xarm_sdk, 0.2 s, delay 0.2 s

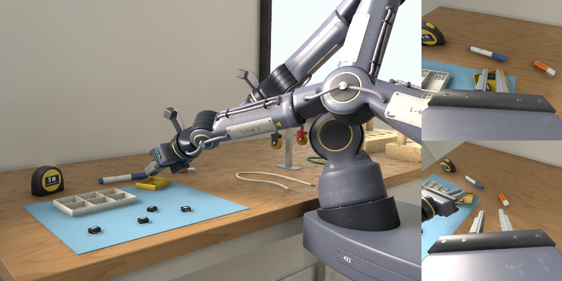R 129 -538 129, 50 -59 -63, -76 -65 0, 32. L 321 -568 45, 17 -83 -53, -98 -20 0, 17. Camera 807 372 280, -57 -81 -15, -82 58 0
right.set_servo_cartesian([129.4, -538.0, 129.4, -179.7, -50.9, -49.9])
right.set_gripper_position(247)
left.set_servo_cartesian([320.9, -567.7, 44.7, -179.6, -58.0, -78.6])
left.set_gripper_position(132)

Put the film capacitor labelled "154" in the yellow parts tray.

right.set_servo_cartesian([129.4, -538.1, 129.3, -179.7, -50.9, -49.8])
left.set_servo_cartesian([321.7, -570.7, 35.2, -179.6, -58.1, -78.6])
left.set_gripper_position(95)
